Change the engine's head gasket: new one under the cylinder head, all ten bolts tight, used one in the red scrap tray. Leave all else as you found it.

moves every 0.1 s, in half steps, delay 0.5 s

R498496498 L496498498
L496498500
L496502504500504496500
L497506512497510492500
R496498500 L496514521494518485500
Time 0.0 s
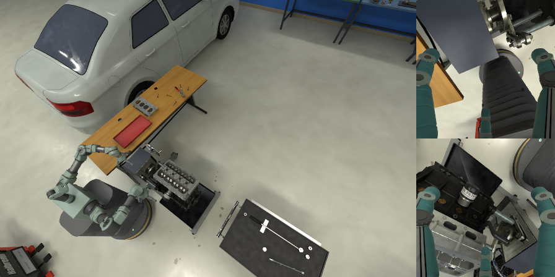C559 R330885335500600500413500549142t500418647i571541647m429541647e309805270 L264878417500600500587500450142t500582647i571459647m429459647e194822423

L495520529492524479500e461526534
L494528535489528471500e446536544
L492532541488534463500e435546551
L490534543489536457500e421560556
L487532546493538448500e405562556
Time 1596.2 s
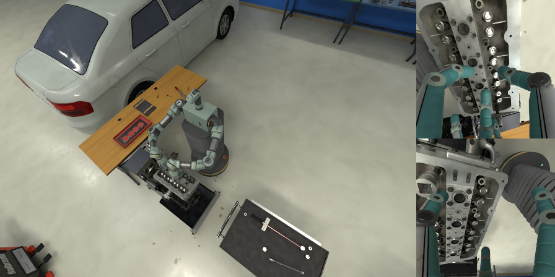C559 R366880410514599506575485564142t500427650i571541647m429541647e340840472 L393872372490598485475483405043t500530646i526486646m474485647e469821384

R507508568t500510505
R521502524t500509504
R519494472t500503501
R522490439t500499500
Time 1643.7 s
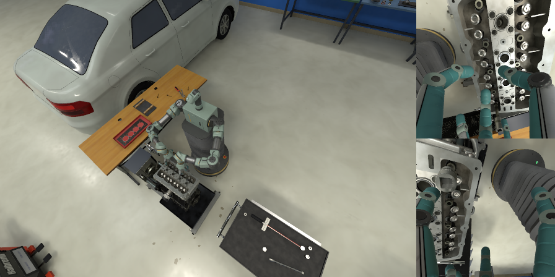C559 R377882423514599507575485565142t500417646i571541647m429541647e334838479 L405877389490599486475484404044t500531647i526485646m475485647e479813382

R519496472t500503501
R522492439t500499500
R521490433t500498499
R513488434t500494498
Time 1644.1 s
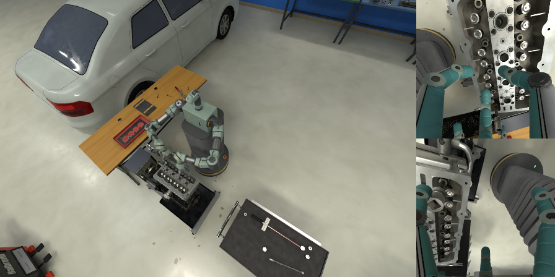C559 R372882433513599505575486565142t500411644i571541647m429541647e328840488 L405876389490599486475484404044t500531647i526485646m475485647e479812382

R497488436t500487495
R484494478t500487495
R483502528t500496498
R478504563t500501501
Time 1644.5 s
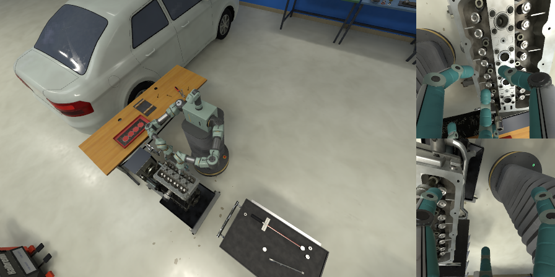C559 R375883433514599506575485564142t500424649i571541647m429541647e329840486 L405876389490598486475484404044t500531647i526485646m475485647e479812382

R477504571
R487504572t500505502e471518551
R505508572t500510504
R514506553t500509503
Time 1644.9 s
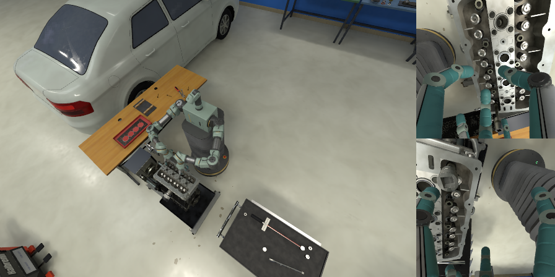C559 R377882423514599506575485564142t500417646i571541647m429541647e334839479 L405876389490599486475484404044t500531647i526485646m475485647e479813382

Rt500502501
Rt500499500
Rt500498499
hold
